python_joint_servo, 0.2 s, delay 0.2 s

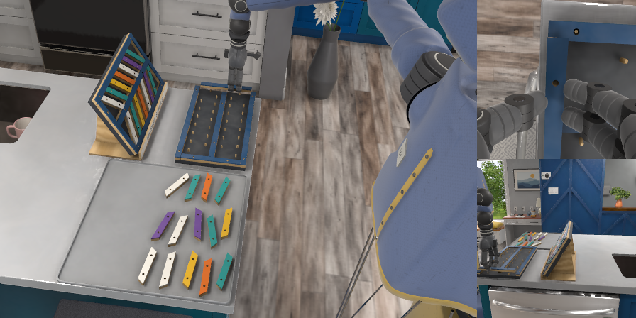R joints 106 80 -121 85 -75 3 5, 609 -810 984, -1 0 -100, 0 100 0, 14, tips 0 -21 177, 15 16 178, -15 16 178. Torso joints 842. Base. Camera 483 885 2149, 4 -74 -67, -99 -11 6
arm.servo_j([1.841, 1.402, -2.118, 1.487, -1.300, 0.057, 0.082])
arm.gripper.move(0.014)
arm.move_thumb(0.000, -0.021, 0.177)
arm.move_index(0.015, 0.016, 0.178)
arm.move_middle(-0.015, 0.016, 0.178)
torso.move(0.842)
base.move(0.000, 0.000, 0.000)

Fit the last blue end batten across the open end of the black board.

arm.servo_j([1.827, 1.395, -2.120, 1.471, -1.282, 0.070, 0.076])
arm.gripper.move(0.000)
arm.move_thumb(0.000, -0.006, 0.171)
arm.move_index(0.015, 0.006, 0.174)
arm.move_middle(-0.015, 0.006, 0.174)
